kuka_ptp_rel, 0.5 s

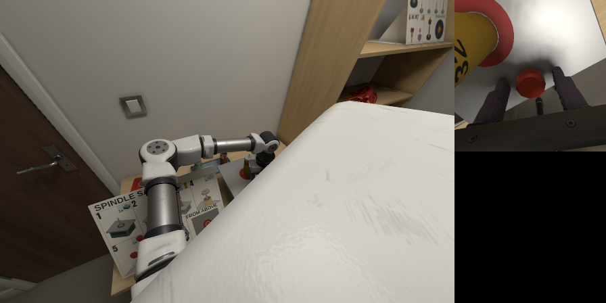R joints 21 96 97 100 85 81 -77, 410 -486 145, -1 0 -100, -69 -73 1, 57. Torso joints 685. Base. Camera 227 -62 705, 51 -56 -66, -74 -67 0

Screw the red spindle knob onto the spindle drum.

GRIP(0.0)
